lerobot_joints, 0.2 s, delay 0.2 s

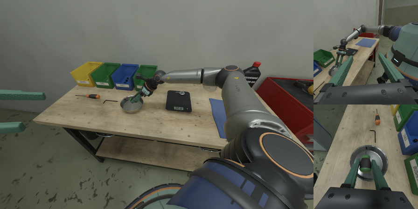R joints 93 57 -106 89 -70 35 -24, 587 -229 84, 49 50 -71, 71 -71 -1, 35. L joints 63 33 -24 96 -52 90 -39, 382 75 351, -29 -91 -28, -95 31 0, 80. Torso joints 379. Camera 106 -49 505, 58 -43 -69, -59 -80 0
{"right_j1.pos": 93.1, "right_j2.pos": 57.0, "right_j3.pos": -105.8, "right_j4.pos": 88.6, "right_j5.pos": -70.1, "right_j6.pos": 34.5, "right_j7.pos": -24.4, "right_grip.pos": 44, "left_j1.pos": 62.9, "left_j2.pos": 33.2, "left_j3.pos": -24.0, "left_j4.pos": 96.2, "left_j5.pos": -52.0, "left_j6.pos": 90.3, "left_j7.pos": -38.7, "left_grip.pos": 100, "t1.pos": 379.4}

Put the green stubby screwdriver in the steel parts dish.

{"right_j1.pos": 87.2, "right_j2.pos": 53.1, "right_j3.pos": -105.0, "right_j4.pos": 83.4, "right_j5.pos": -69.0, "right_j6.pos": 30.7, "right_j7.pos": -28.0, "right_grip.pos": 0, "left_j1.pos": 62.9, "left_j2.pos": 33.2, "left_j3.pos": -23.9, "left_j4.pos": 96.2, "left_j5.pos": -52.0, "left_j6.pos": 90.3, "left_j7.pos": -38.7, "left_grip.pos": 100, "t1.pos": 379.5}
